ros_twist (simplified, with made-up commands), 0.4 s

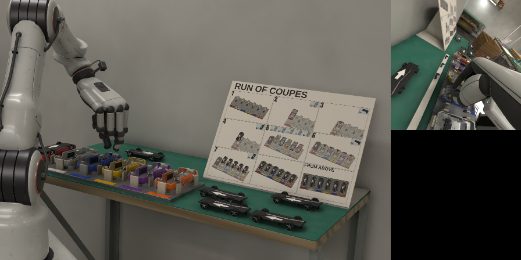R 448 383 68, 6 0 -100, 38 -93 2, 0, tips 21 50 176, 22 82 179, 9 62 105, -14 57 94, -30 55 85. Base. Camera -260 -1224 497, 51 83 -21, 86 -51 5

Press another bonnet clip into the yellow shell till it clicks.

twist: {linear: {x: 0.132, y: -0.057, z: -0.010}, angular: {x: 0.24, y: -0.40, z: 0.25}}
gripper: {position: 0.003}
thumb: {thumb_x: 0.000, thumb_y: -0.003, thumb_z: 0.000}
index: {index_x: 0.000, index_y: 0.003, index_z: -0.001}
middle: {middle_x: 0.000, middle_y: 0.000, middle_z: 0.000}
ring: {ring_x: 0.000, ring_y: 0.000, ring_z: 0.000}
little: {little_x: 0.000, little_y: 0.000, little_z: 0.000}
cmd_vel: {linear: {x: 0.000, y: 0.000}, angular: {z: 0.000}}
